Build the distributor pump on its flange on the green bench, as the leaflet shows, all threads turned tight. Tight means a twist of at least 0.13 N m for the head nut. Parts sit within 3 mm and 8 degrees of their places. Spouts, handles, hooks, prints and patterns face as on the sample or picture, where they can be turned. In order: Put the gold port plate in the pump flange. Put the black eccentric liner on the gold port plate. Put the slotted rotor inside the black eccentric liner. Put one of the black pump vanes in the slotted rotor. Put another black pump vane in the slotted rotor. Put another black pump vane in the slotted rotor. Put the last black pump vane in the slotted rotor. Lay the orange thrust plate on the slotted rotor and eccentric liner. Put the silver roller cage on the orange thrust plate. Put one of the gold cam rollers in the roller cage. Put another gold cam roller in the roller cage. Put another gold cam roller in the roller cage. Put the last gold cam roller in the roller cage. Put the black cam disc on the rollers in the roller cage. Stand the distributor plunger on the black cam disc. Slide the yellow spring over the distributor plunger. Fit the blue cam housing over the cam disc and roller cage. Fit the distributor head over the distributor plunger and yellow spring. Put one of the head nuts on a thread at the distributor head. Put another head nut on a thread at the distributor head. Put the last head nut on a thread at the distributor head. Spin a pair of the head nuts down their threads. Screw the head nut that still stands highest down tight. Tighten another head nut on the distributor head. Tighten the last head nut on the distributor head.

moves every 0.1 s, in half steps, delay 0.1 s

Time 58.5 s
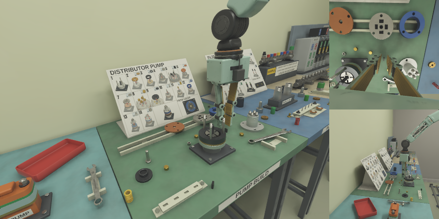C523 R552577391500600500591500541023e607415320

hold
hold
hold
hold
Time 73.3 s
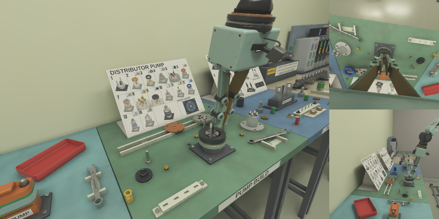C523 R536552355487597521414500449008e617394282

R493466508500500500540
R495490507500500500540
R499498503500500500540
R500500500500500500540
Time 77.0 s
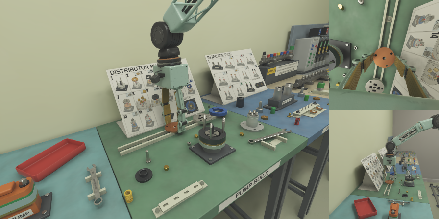C523 R503578399500600500444500583085e578439327

hold
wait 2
R500480500
R501456497501504502500
R505422493500516500500
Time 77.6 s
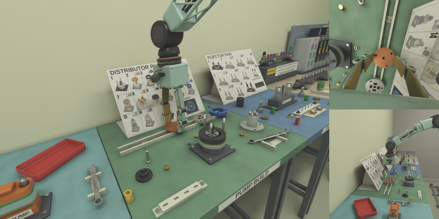C523 R503576399500600500444500583084e578438327

R511402487500530500500
R519402476500554500500
R526414468500572500500
R529438464499582498500
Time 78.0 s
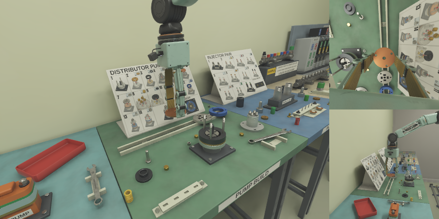C523 R506557396499600501472499596084e584429321

R530454463496584497500
R529468464497584499500
R530476463497582499500
R530480463497582499500
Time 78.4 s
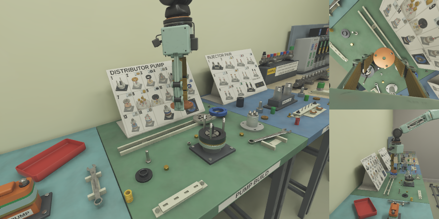C523 R512548388499600501532499595084e591420313

R530488463497584499500
R530490463499584498500
R529492464499584498500
R530492463497582499500
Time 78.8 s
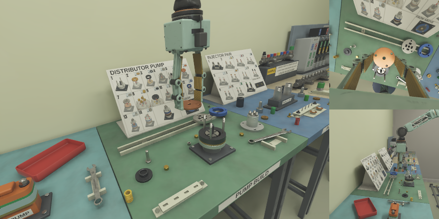C523 R518546380499600501581500559084e597413307

R530494463497582499500
R529494464497582499500
R529496464499582498500
R529498464499580498500
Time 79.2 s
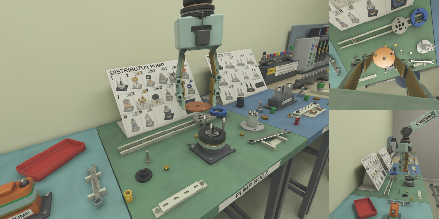C523 R524546373499600501600501501084e602408302

R529500464497580499500
R528504467497580499500
R528510467497576499500
R523514470499564498500
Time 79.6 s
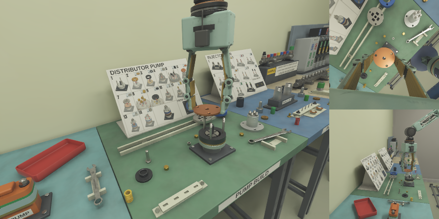C523 R530547365500600500584501446084e606404297

R513514482499538498500
R505512493500516500500
hold
hold
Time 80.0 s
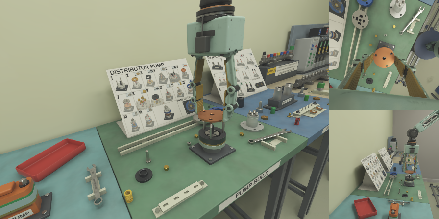C523 R532550362500600500568500427084e607402295

hold
hold
R500506500
R500514500
R500526500
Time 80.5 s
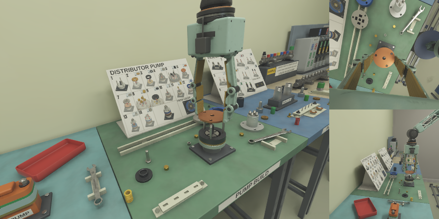C523 R532551362500600500568500427084e607402295

R500532500
R498544501500500500500
R498550501
R500544500
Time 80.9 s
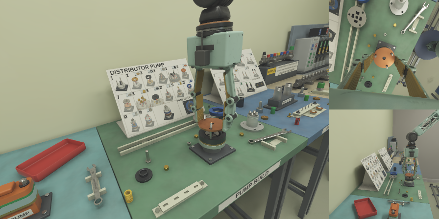C523 R532559362500600500568500427084e604405298

R500530500500500500513
R500512500
hold
hold
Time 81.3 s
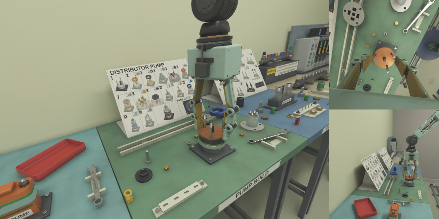C523 R532564362500600500568500427096e602407300

hold
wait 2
R500480500
R501458502
R500436504
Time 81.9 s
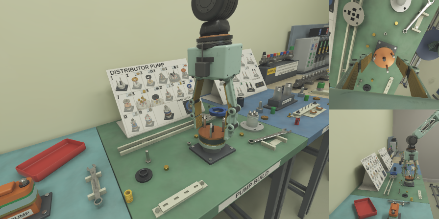C523 R532563362500600500568500427098e602407300

R499432514500504500500
R503440544499516498500
R503452578497526499505
R504472609497536499500
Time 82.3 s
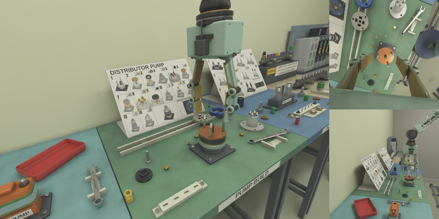C523 R532550366500600501565501424098e607404297

R505484624500542500500
R506500630502544499500
R507512628503544501500
R505530615503538501500
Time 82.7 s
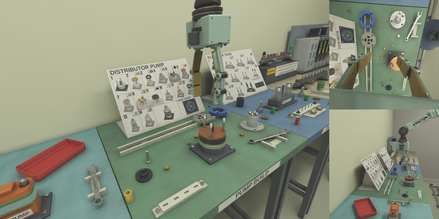C523 R534545390500600498541498409102e605411311

R505546599504532500500
R504560575504526500500
R503570553504518500500
R503574532504510500500
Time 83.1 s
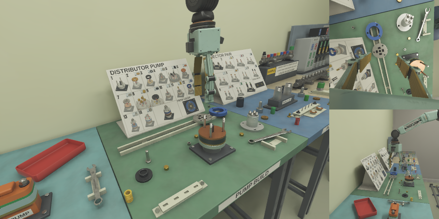C523 R535553410500600498518498402102e601422326

R501572520505506502500
R499552507
R501532502
R500514500
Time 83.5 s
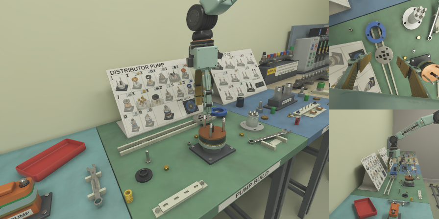C523 R535567415500600499512499401103e599428332

hold
hold
hold
R499518498
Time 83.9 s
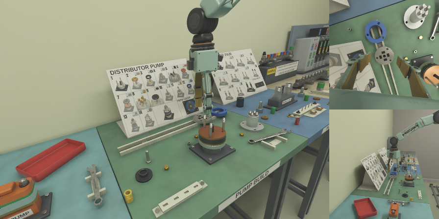C523 R535569415500600500512500401102e599428332

R499536498500502500500
R500544500
R500536500500500500476
R500520500
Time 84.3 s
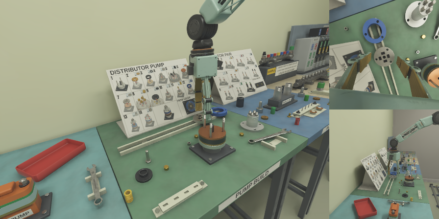C523 R535574415500600500512500401103e597430334

hold
hold
hold
R500500500
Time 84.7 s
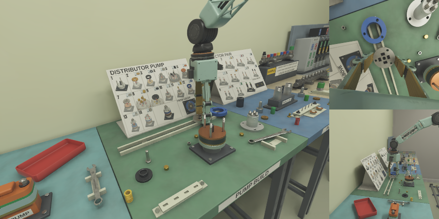C523 R535577415500600500512500401084e597431335

hold
hold
R500482500
R501460497
R501428488
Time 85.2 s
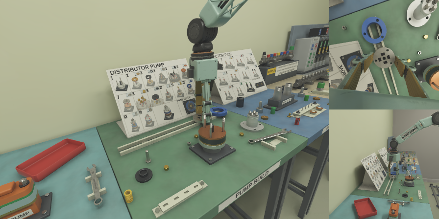C523 R535575415500600500512500401084e597431334

R498408476
R498402454
R496414432
R495432410
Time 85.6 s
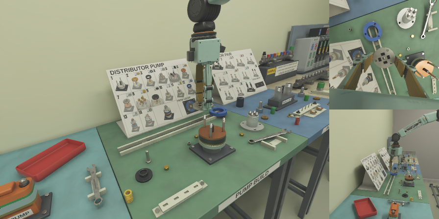C523 R535557408499600501512501401084e601422326

R496446394
R495462385
R495472380
R495484385
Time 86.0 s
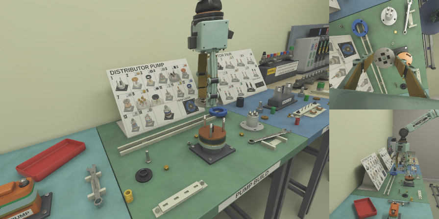C523 R533547386499600502512502401084e605410310

R497488393
R497500413
R497510434
R499516464
